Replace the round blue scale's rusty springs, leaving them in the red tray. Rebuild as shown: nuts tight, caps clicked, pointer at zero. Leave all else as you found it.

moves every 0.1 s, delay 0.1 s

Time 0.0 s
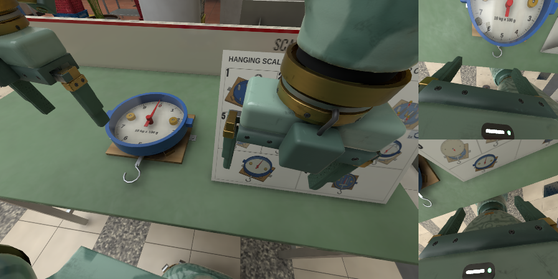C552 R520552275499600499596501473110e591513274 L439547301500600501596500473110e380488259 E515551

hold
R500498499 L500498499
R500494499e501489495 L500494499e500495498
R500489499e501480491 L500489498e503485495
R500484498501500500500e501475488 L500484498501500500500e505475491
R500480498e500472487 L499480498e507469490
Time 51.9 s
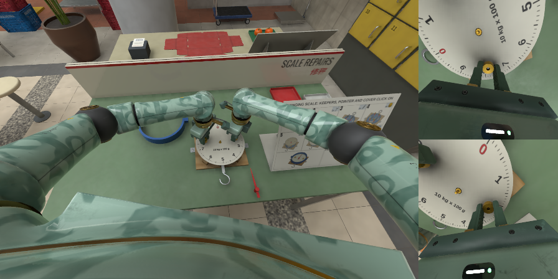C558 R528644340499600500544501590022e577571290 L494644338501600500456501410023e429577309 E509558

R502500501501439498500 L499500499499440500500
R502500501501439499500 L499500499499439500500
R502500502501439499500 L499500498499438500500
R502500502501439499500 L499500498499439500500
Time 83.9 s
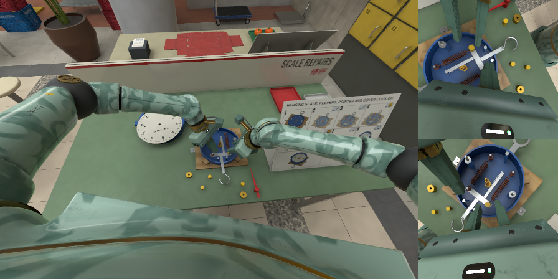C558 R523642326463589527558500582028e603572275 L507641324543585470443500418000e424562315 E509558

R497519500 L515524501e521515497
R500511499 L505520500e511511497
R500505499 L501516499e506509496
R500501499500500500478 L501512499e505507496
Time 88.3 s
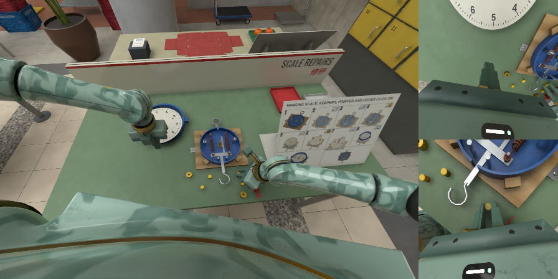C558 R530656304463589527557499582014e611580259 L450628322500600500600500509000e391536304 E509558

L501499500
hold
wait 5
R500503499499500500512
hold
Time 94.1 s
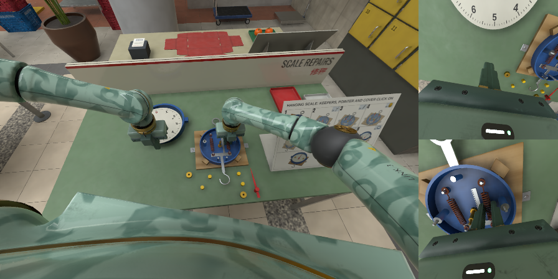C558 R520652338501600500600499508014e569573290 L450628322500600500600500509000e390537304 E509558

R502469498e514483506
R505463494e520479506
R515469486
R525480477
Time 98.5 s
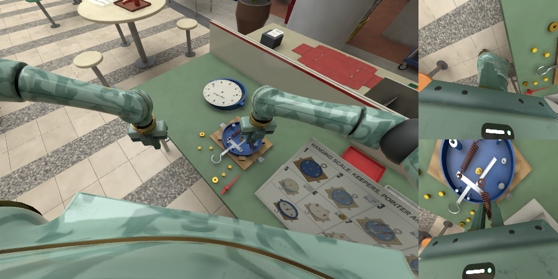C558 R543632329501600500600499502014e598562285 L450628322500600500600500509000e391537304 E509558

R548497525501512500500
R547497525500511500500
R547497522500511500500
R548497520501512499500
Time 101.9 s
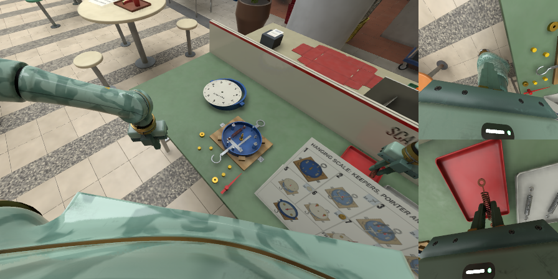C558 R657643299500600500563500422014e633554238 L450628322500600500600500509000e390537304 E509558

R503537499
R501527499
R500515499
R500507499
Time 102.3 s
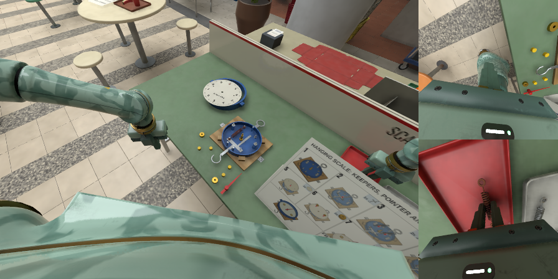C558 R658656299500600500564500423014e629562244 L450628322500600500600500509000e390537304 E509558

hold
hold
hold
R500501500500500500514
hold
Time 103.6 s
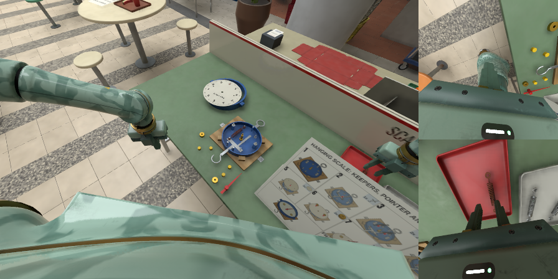C558 R654641301500600500564500423028e632555239 L450628322500600500600500509000e390537304 E509558

R456492527500500501492
R454494528
R455494528e493500522
R455494528e491501525
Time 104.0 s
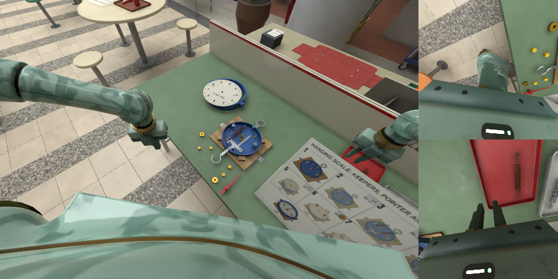C558 R636637312500600500564500423020e631555244 L450628322500600500600500509000e390537304 E509558

R454494529
R455494528
R454494528
R455494529
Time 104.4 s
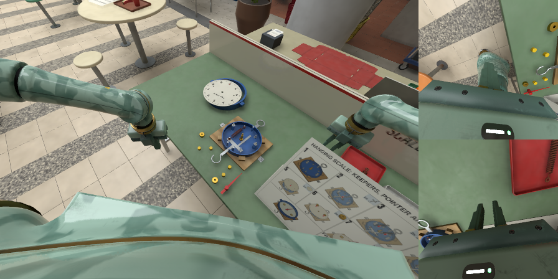C558 R617635325500600500564500423020e626556255 L450628322500600500600500509000e390537304 E509558

R454494529
R455494528
R455494527
R455495527
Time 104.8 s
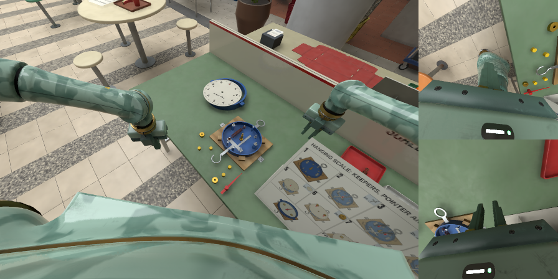C558 R598633337500600500564500423020e618558268 L450628322500600500600500509000e390537304 E509558

R454496525
R453497523
R453499520
R453501517
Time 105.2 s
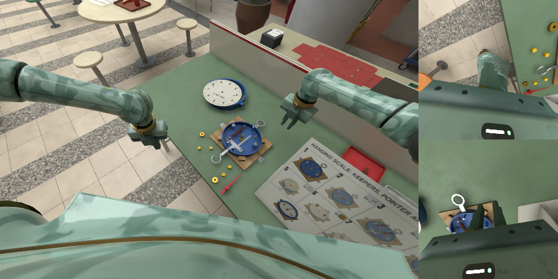C558 R578631348500600500564500423020e605559280 L450628322500600500600500509000e390537304 E509558

R452503513
R451505509
R450508504
R449511500e467504511
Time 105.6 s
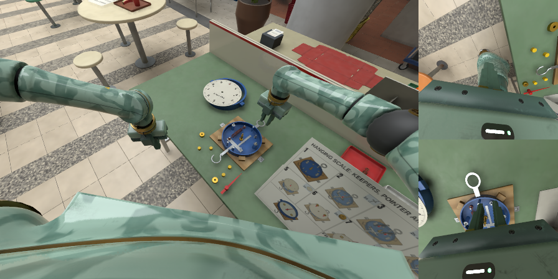C558 R558633353500600500564500423020e591561289 L450628322500600500600500509000e390537304 E509558

R449513498e466504510
R451512498
R460510498
R475505499
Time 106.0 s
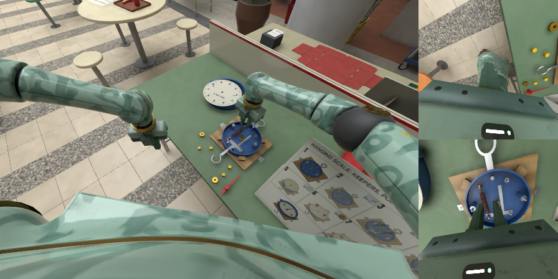C558 R537639353500600500564500423020e576563293 L450628322500600500600500509000e390537304 E509558

R488502499
hold
hold
hold
hold
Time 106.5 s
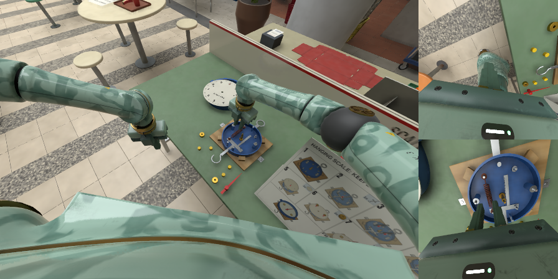C558 R532640353500600500564500423020e570564294 L450628322500600500600500509000e390537304 E509558

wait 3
R502505499
R503512499
R502521499
R501525500
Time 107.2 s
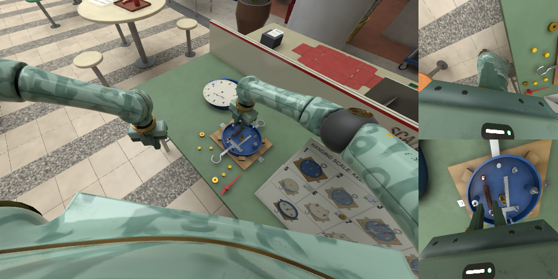C558 R533642352500600500564500423020e570565294 L450628322500600500600500509000e390537304 E509558

R500525500
R500520500
R500512500
hold
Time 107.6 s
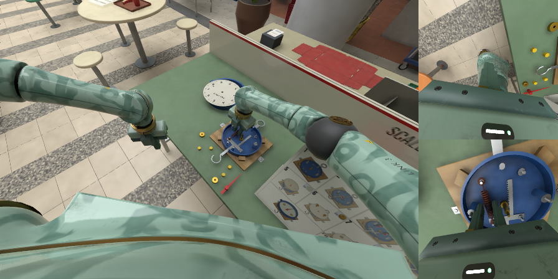C558 R533652352500600500564500423020e564570292 L450628322500600500600500509000e390537304 E509558

hold
R500499499501500500497
R500499499500500500496
hold
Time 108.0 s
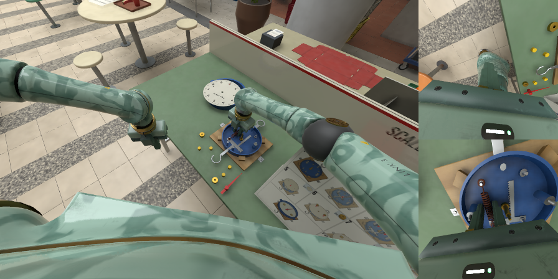C558 R533653352500600500564500423017e563570292 L450628322500600500600500509000e390537304 E509558

R500500500500500500497
hold
hold
hold
hold
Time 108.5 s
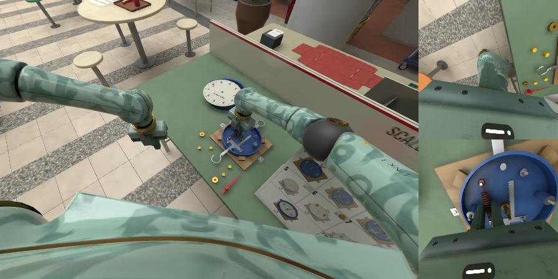C558 R533653352500600500564500423015e563570292 L450628322500600500600500509000e390537304 E509558

R500495499500501500493
R500489499500501500493
R500479500500500500493
R501470500
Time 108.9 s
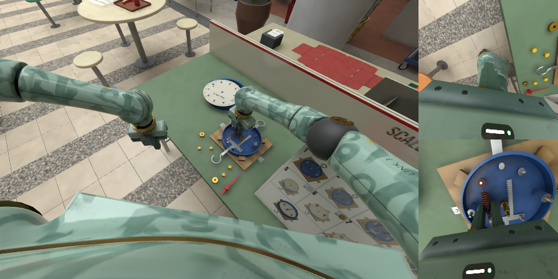C558 R533650352500600500563500423014e565570292 L450628322500600500600500509000e390537304 E509558

R508464499
R517465499
R532474500e531484499
R545484501e533488495
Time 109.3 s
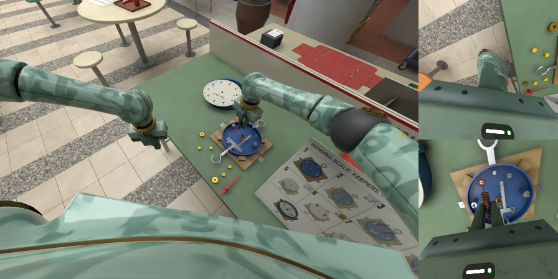C558 R538636352500600501564501423014e575564293 L450628322500600500600500509000e390537304 E509558

R552490501e534492491
R553492499
R553493496
R551495492
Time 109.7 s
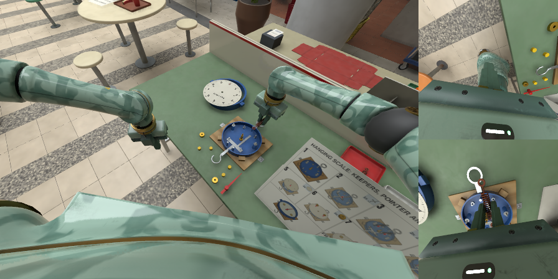C558 R559632352500600500564501423014e589560290 L450628322500600500600500509000e390537304 E509558

R550498488
R548499484
R548501481
R548502478
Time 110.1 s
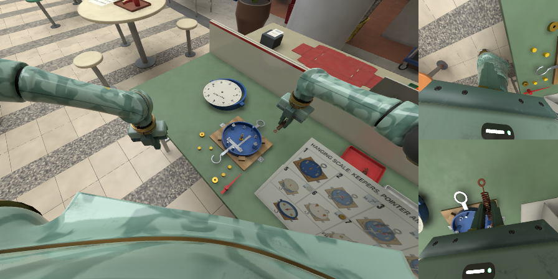C558 R580631347500600501564501423014e603559282 L450628322500600500600500509000e390537304 E509558

R547503476
R546503475
R546504473
R546504473
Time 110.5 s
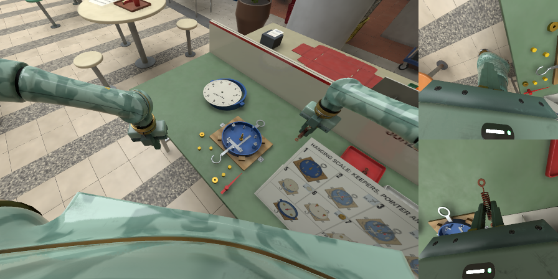C558 R600633337500600501564501423014e616558270 L450628322500600500600500509000e390537304 E509558

R546505473
R546504473
R546505472
R546505473500500499500
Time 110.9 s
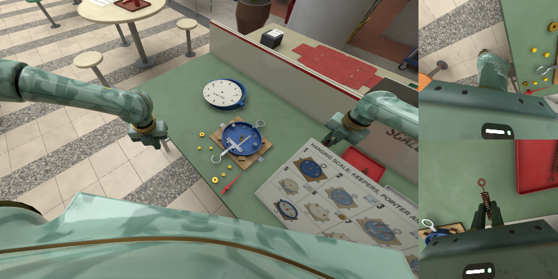C558 R620635325499600500564501423014e625557257 L450628322500600500600500509000e390537304 E509558

R546504473
R546504473e510494480
R544504474e508494483
R541504476e506496486
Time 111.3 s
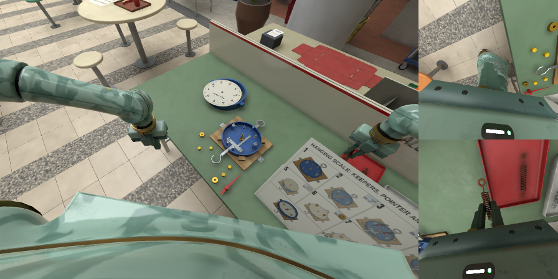C558 R639637314500600500564500423014e630555247 L450628322500600500600500509000e390537304 E509558

R529502483
R516501491
R506500496
hold
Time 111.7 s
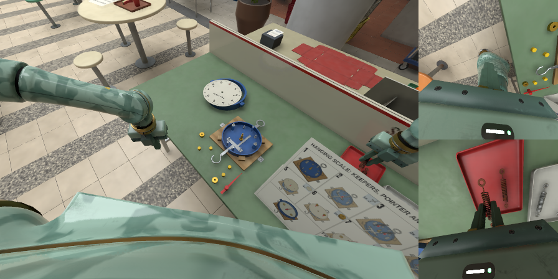C558 R650638308500600500564500423014e631554243 L450628322500600500600500509000e390537304 E509558

R500499500
hold
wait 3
R499516501500499500500
R499533502
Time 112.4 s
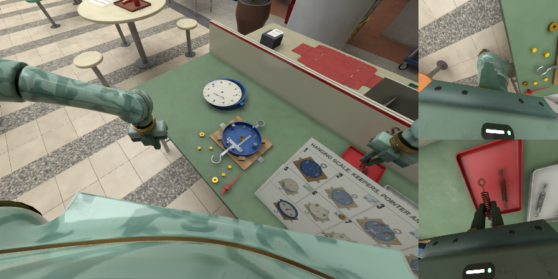C558 R650639308500600500564500423014e631554243 L450628322500600500600500509000e390537304 E509558

R499540502
R500537501
R500527500
R500516500
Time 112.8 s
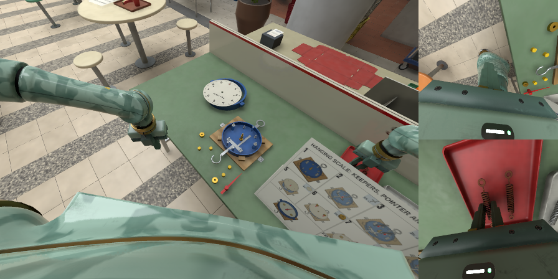C558 R649655308500600500564500423014e627562249 L450628322500600500600500509000e390537304 E509558

R500507500
hold
hold
R500501500500500500514
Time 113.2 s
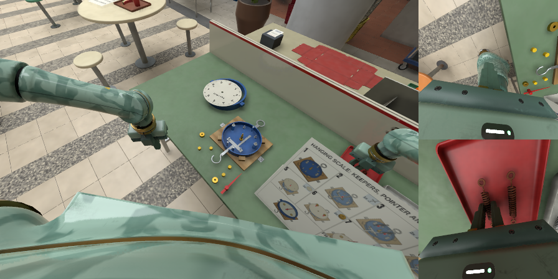C558 R650657308500600500564500423014e625565251 L450628322500600500600500509000e390537304 E509558

hold
hold
hold
R500496499
R500478499
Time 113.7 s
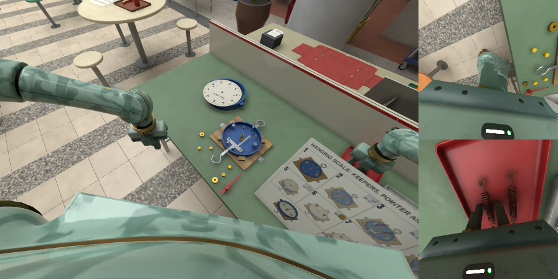C558 R650657308500600500564500423028e625565251 L450628322500600500600500509000e390537304 E509558

R500460499
R502456493
R504463485
R508477473500502501500
